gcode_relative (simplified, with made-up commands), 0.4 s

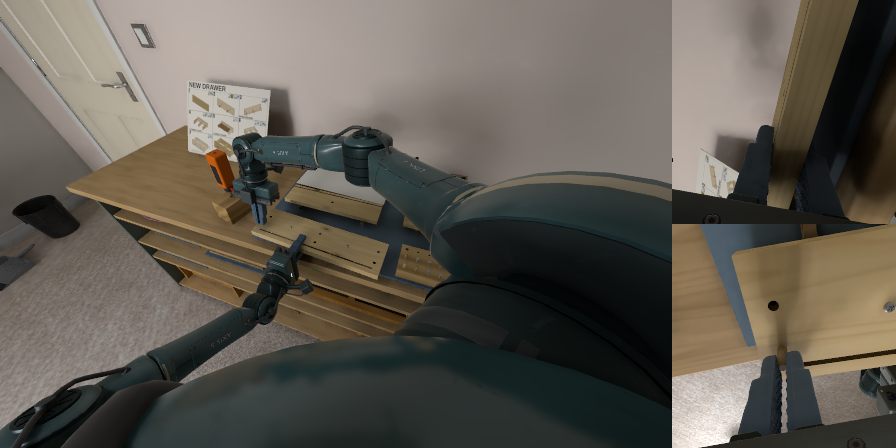R 593 -187 78, -9 16 -98, -86 -51 -1, 6. L 472 -244 44, 49 -87 0, 0 0 -100, 18. Base. Head -40 46. Camera 90 -51 548, 53 -45 -72, -64 -77 0

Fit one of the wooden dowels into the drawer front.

T1 G91 G1 X-0.2 Y-0.4 Z2.2 A0.0 B0.0 C0.0 S16.3
T2 G91 G1 X0.0 Y0.0 Z0.0 A0.0 B0.0 C0.0 S0.0
